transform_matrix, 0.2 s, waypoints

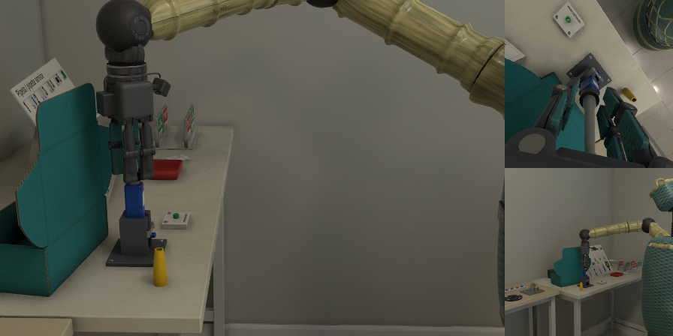R 793 -30 163, 0 -1 -100, -68 74 0, 38. Camera 436 925 485, 15 -94 -31, -99 -16 1
matrix: -0.737 -0.676 0.000 0.793 -0.676 0.737 -0.005 -0.030 0.003 -0.004 -1.000 0.163; gripper: 0.038

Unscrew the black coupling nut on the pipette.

matrix: -0.733 -0.680 0.003 0.793 -0.680 0.733 -0.006 -0.030 0.002 -0.007 -1.000 0.163; gripper: 0.000
